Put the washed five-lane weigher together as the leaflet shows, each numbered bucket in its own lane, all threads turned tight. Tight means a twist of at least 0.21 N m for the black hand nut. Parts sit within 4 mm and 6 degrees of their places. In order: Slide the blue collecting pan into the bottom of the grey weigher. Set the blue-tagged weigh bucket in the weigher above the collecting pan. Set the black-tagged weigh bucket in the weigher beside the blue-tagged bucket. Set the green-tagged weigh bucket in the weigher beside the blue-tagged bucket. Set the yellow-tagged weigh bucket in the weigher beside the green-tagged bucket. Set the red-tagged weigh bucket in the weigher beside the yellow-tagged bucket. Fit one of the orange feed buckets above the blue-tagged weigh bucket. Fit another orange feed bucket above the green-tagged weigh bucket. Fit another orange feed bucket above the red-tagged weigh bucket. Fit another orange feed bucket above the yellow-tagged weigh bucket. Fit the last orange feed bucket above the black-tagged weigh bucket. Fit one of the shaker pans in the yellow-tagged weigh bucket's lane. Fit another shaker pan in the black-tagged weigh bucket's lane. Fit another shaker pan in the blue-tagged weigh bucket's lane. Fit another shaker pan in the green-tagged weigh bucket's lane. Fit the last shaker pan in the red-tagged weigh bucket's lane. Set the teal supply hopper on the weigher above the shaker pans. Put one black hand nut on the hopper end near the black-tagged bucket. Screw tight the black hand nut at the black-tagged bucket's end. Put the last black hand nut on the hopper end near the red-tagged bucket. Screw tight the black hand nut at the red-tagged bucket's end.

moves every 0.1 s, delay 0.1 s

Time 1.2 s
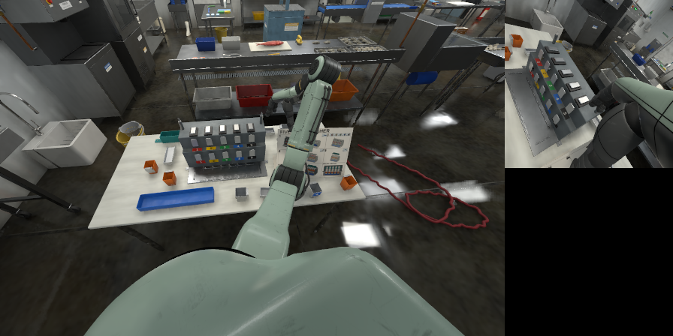C552 R534611403500600500438500578115t519487648i527625649m505626650r484626645e532612324 E462552

hold
R496502498
R489506496500501501500
R478512493501503501500t500503501i500496501m500496500r500496500
R467518490501504501500i500498501m500499500r500494500
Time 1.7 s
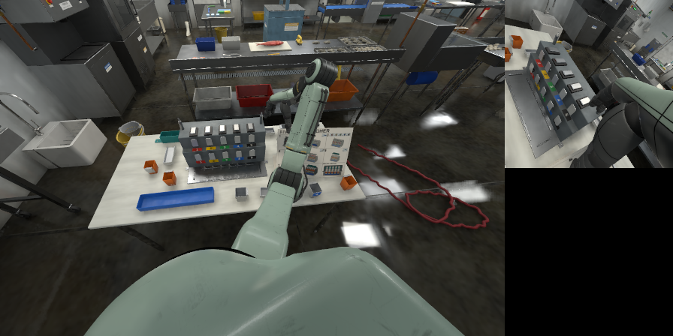C552 R530613402499600500439499579115t519487648i527625649m505626650r484626645e531614324 E462552

R458524487501505501500t500511503i500495502m500497501
R452527485501505502500t500502501i500498500m500498500r500499500
R450529484501505502500t500503501m500499500r500499500
R450530484501505502500t500509502i500496501m500497500
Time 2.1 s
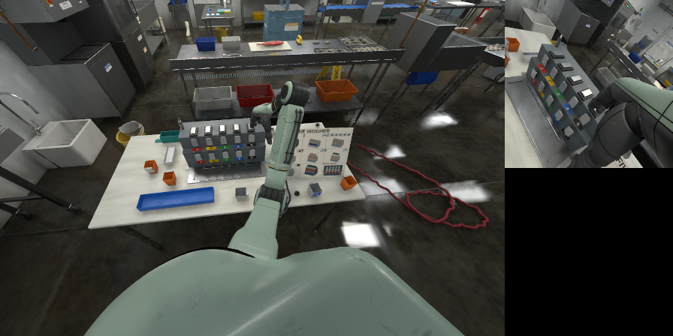C552 R511623396497600503445496584107t519494649i527617651m505622650r484621645e520628317 E462552

R451531484502506502500t500499499i500506498m500499499
R451532484502506502500t500498500i500506499m500500499
R451532484501506502500t500504500i500503499m500498500
R451532485501506502500t500497499i500505498m500499500
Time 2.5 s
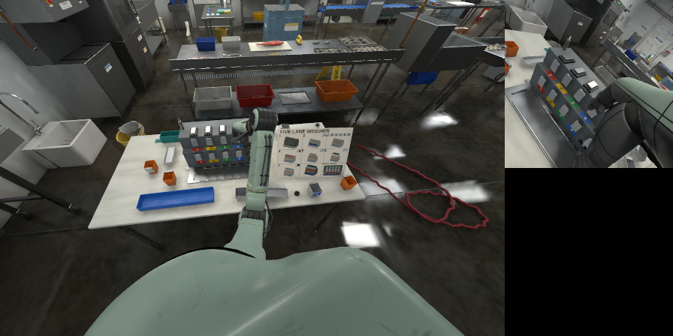C552 R489637389495600506454493588107t519494649i527619651m505621649r484620645e506643305 E462552

R451532485502506501500t500498499i500503499
R451532485502506501500t500502500i500498500m500497500
R451532485502506501500t500497499i500499500m500500501
R451532484501506501500
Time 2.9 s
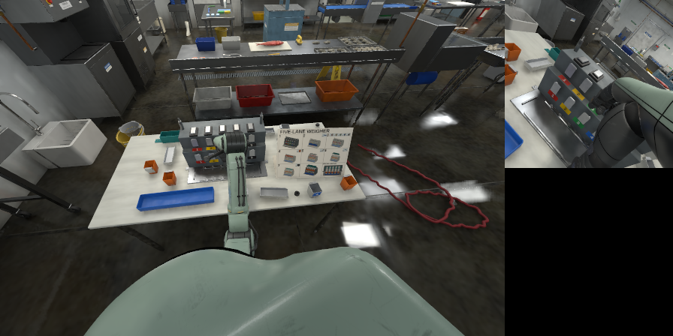C552 R465653382494599509464489593102t519497650i527618651m505618650r484620645e492655286 E462552

R451532485501506501500m500502500
R450532485502505500500
R450531485502505500500
R450530485501505500500
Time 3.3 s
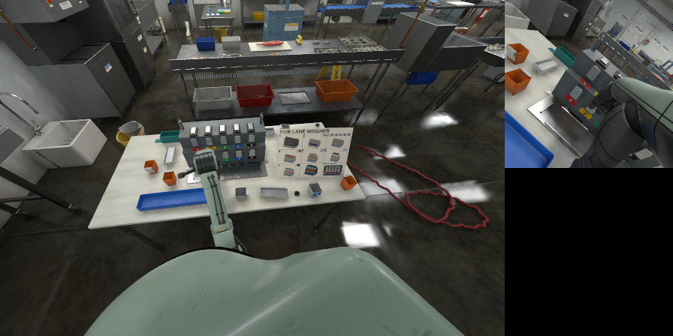C552 R446666376495599511471488595108t519492648i527620650m505620650r484620645e486659276 E462552

R450530485501505500500
R450531485501505500500
R450531485501504500500
R450531485501504500500
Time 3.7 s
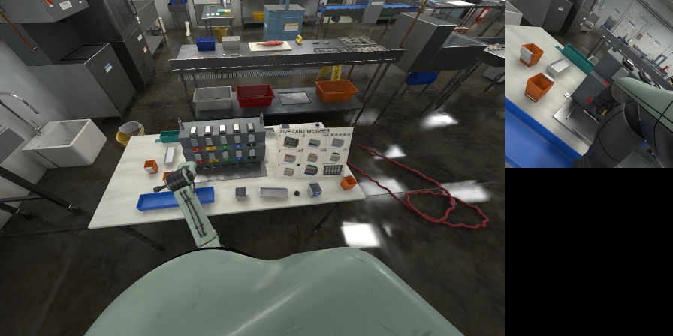C552 R421681369497599513480487597109t519492648i527620650m505620650r484620645e479661268 E462552

R454530486501504500500
R459529488500503500500
R470524492500502501500
R482519495500502501500
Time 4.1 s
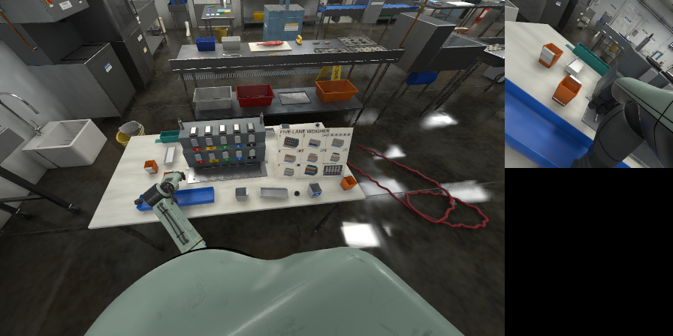C552 R405692364498599513484487598109t519492648i527620650m505620650r484620645e474660267 E462552

R492512497
R498504499
hold
hold
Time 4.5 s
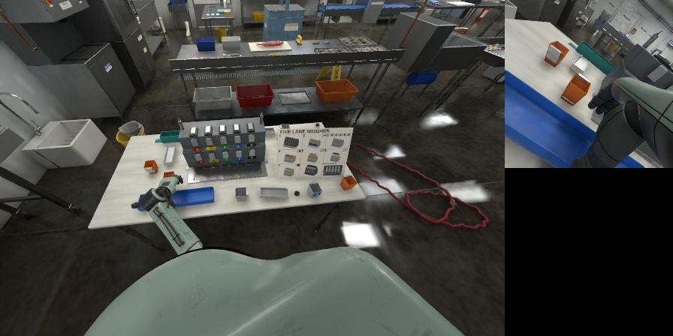C552 R401696363498599513486486598109t519492648i527620650m505620650r484620645e472659267 E462552

R500501500
R500506501
R500511501
R500515501
R499517501501500500500
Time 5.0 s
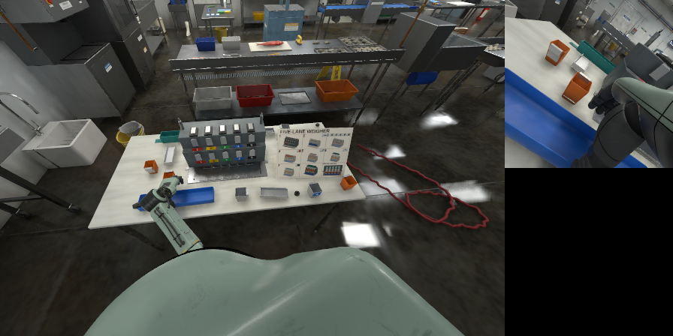C552 R401699363498599513486487598109t519492648i527620650m505620650r484620645e472659267 E462552

R500517500
R500515500
R500512500
R500509500
